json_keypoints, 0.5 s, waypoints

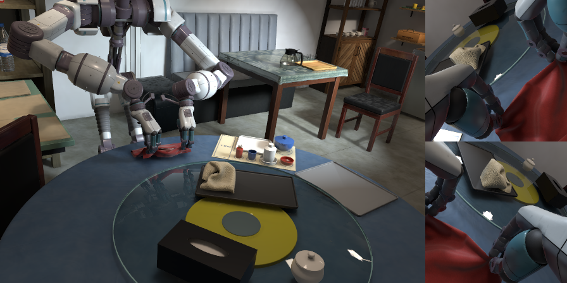R 740 -91 71, -3 -1 -100, 98 22 -3, 0, tips 22 52 151, 29 69 154, 6 67 153. L 725 78 56, 1 0 -100, -99 14 -1, 0, tips 22 -56 151, 31 -72 155, 6 -64 152. Base. Camera 2048 -608 794, -76 48 -43, 49 86 9
{"right": {"points": [744.3, -89.7, 190.9, 730.6, -93.4, 71.3, 750.1, -89.1, 70.6], "thumb": [21.7, 51.9, 151.1], "index": [29.5, 69.4, 154.1], "middle": [6.4, 66.5, 152.5]}, "left": {"points": [724.3, 78.6, 176.2, 715.1, 79.7, 56.2, 734.9, 76.8, 56.3], "thumb": [22.2, -55.9, 151.0], "index": [30.7, -71.5, 154.8], "middle": [6.5, -63.8, 151.7]}, "base": [0.0, 0.0, 0.000]}

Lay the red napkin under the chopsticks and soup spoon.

{"right": {"points": [745.0, -90.2, 190.7, 731.1, -93.9, 71.1, 751.1, -89.5, 70.4], "thumb": [23.1, 62.8, 147.1], "index": [29.1, 58.8, 150.0], "middle": [6.4, 65.0, 151.8]}, "left": {"points": [720.9, 76.3, 188.2, 711.3, 77.1, 68.2, 731.2, 74.5, 68.3], "thumb": [24.8, -75.6, 141.8], "index": [29.2, -51.8, 146.7], "middle": [6.8, -59.8, 149.6]}, "base": [0.0, -0.2, 0.000]}
